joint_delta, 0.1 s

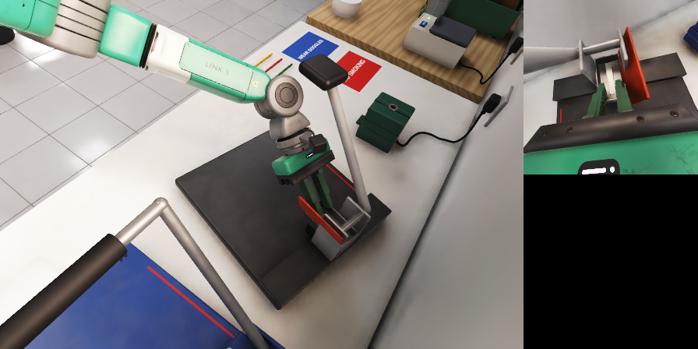R joints -32 51 104 74 -105 -48 80, 417 -282 115, -19 -72 -67, -97 25 0, 18. Torso joints 464. Camera 6 -343 676, 56 27 -79, 57 -81 12

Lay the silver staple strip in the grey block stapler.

R451514506514468471537500
